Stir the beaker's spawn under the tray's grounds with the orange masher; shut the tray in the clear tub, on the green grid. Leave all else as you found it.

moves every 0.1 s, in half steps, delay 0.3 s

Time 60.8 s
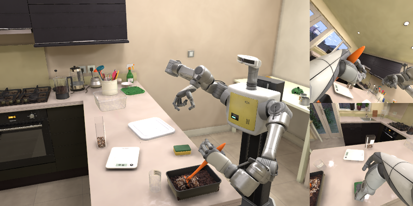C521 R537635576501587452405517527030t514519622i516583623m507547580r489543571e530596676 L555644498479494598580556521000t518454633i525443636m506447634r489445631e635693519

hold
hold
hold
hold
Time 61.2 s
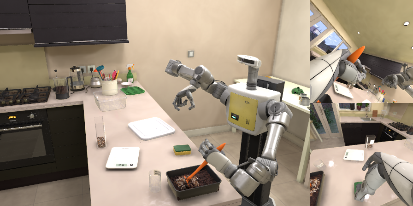C521 R537635576501587452405517527030t514519622i516583623m507547580r489543571e530596676 L555644498479494598580556521000t518454633i525443636m506447634r489445631e635693519

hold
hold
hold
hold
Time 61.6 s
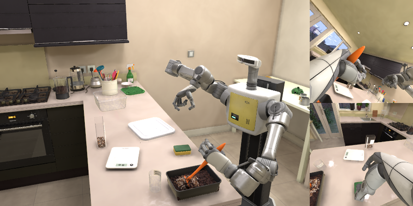C521 R537635576501587452405517527030t514519622i516583623m507547580r489543571e530596676 L555644498479494598580556521000t518454633i525443636m506447634r489445631e635693519

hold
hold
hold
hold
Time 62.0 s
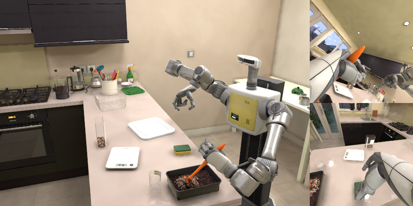C521 R537635576501587452405517527030t514519622i516583623m507547580r489543571e530596676 L555644498479494598580556521000t518454633i525443636m506447634r489445631e635693519

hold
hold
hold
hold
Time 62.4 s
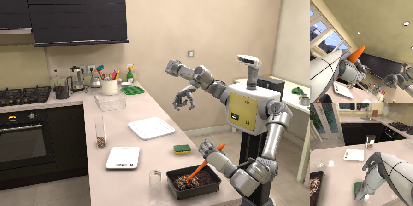C521 R537635576501587452405517527030t514519622i516583623m507547580r489543571e530596676 L555644498479494598580556521000t518454633i525443636m506447634r489445631e635693519

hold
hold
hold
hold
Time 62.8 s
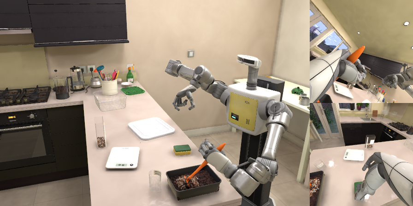C521 R537635576501587452405517527030t514519622i516583623m507547580r489543571e530596676 L555644498479494598580556521000t518454633i525443636m506447634r489445631e635693519

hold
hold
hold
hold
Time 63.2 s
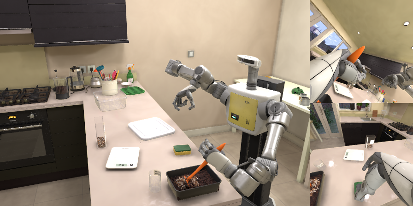C521 R537635576501587452405517527030t514519622i516583623m507547580r489543571e530596676 L555644498479494598580556521000t518454633i525443636m506447634r489445631e635693519

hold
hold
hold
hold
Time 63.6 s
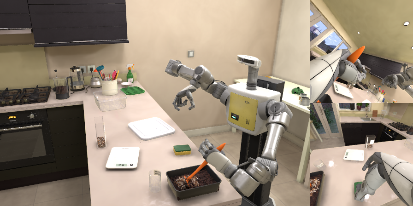C521 R537635576501587452405517527030t514519622i516583623m507547580r489543571e530596676 L555644498479494598580556521000t518454633i525443636m506447634r489445631e635693519

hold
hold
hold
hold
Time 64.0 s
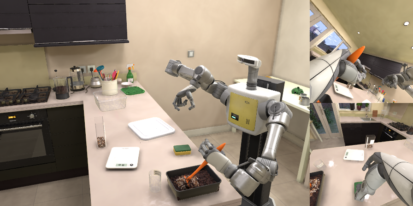C521 R537635576501587452405517527030t514519622i516583623m507547580r489543571e530596676 L555644498479494598580556521000t518454633i525443636m506447634r489445631e635693519

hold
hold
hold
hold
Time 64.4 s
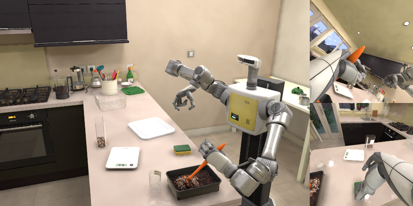C521 R537635576501587452405517527030t514519622i516583623m507547580r489543571e530596676 L555644498479494598580556521000t518454633i525443636m506447634r489445631e635693519

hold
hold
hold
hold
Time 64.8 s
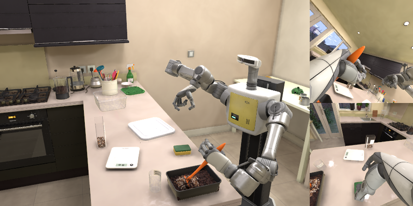C521 R537635576501587452405517527030t514519622i516583623m507547580r489543571e530596676 L555644498479494598580556521000t518454633i525443636m506447634r489445631e635693519

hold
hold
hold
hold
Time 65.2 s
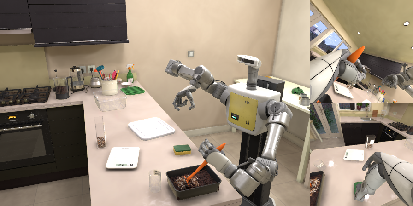C521 R537635576501587452405517527030t514519622i516583623m507547580r489543571e530596676 L555644498479494598580556521000t518454633i525443636m506447634r489445631e635693519

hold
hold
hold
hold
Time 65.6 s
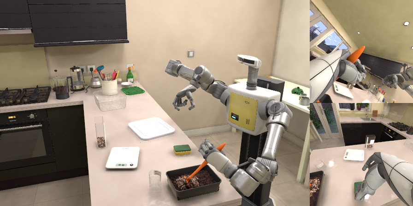C521 R537635576501587452405517527030t514519622i516583623m507547580r489543571e530596676 L555644498479494598580556521000t518454633i525443636m506447634r489445631e635693519

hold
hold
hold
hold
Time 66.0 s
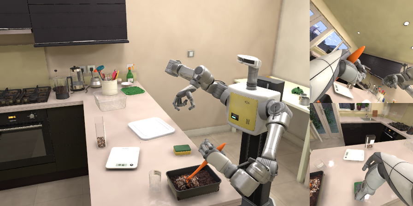C521 R537635576501587452405517527030t514519622i516583623m507547580r489543571e530596676 L555644498479494598580556521000t518454633i525443636m506447634r489445631e635693519

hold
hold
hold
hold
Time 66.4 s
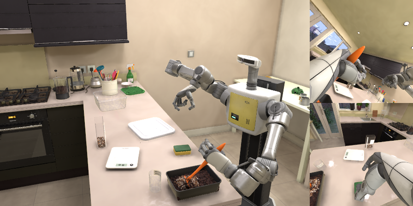C521 R537635576501587452405517527030t514519622i516583623m507547580r489543571e530596676 L555644498479494598580556521000t518454633i525443636m506447634r489445631e635693519

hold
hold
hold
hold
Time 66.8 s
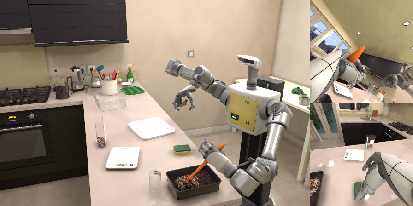C521 R537635576501587452405517527030t514519622i516583623m507547580r489543571e530596676 L555644498479494598580556521000t518454633i525443636m506447634r489445631e635693519

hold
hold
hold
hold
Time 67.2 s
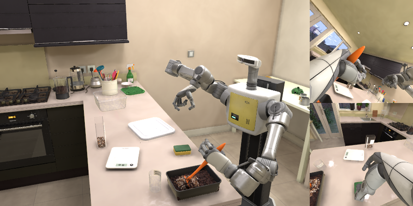C521 R537635576501587452405517527030t514519622i516583623m507547580r489543571e530596676 L555644498479494598580556521000t518454633i525443636m506447634r489445631e635693519

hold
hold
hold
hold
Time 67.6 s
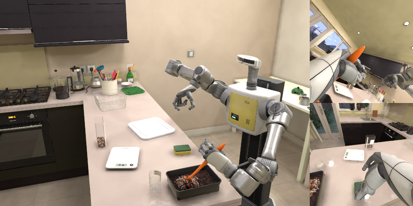C521 R537635576501587452405517527030t514519622i516583623m507547580r489543571e530596676 L555644498479494598580556521000t518454633i525443636m506447634r489445631e635693519

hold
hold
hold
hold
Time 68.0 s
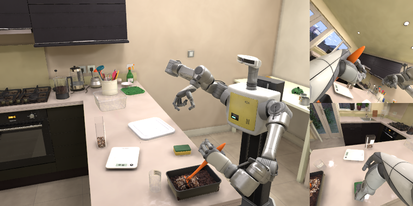C521 R537635576501587452405517527030t514519622i516583623m507547580r489543571e530596676 L555644498479494598580556521000t518454633i525443636m506447634r489445631e635693519

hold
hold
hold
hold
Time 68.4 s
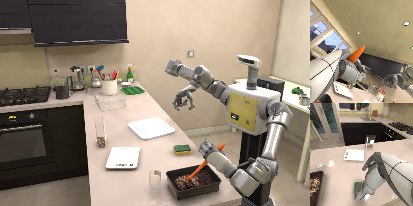C521 R537635576501587452405517527030t514519622i516583623m507547580r489543571e530596676 L555644498479494598580556521000t518454633i525443636m506447634r489445631e635693519

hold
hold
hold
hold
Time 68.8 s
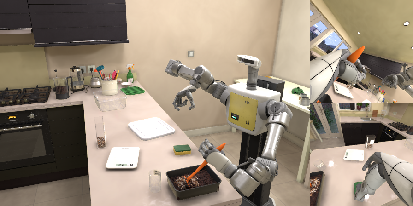C521 R537635576501587452405517527030t514519622i516583623m507547580r489543571e530596676 L555644498479494598580556521000t518454633i525443636m506447634r489445631e635693519

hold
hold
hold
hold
